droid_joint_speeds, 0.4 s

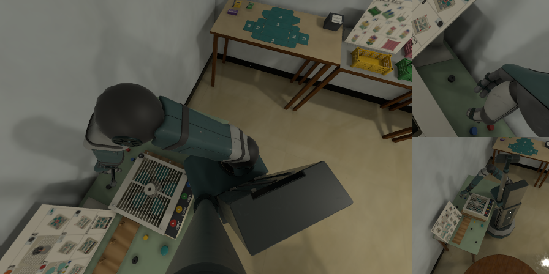R joints -69 37 112 -6 5, 241 535 885, -5 2 -100, 41 91 0, 33, tips 15 24 124, 24 72 126, 6 71 125. Torso joints 647. Base. Camera -8 152 1573, 34 -13 -93, -37 -93 0

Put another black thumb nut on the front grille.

[-0.18, 0.51, -0.75, 0.26, -0.16, 0.65, 0.000, 0.000, 0.000, 0.000, 0.000, 0.000, 0.000, 0.000, 0.000, 0.000, 0.000, 0.000, 0.000]
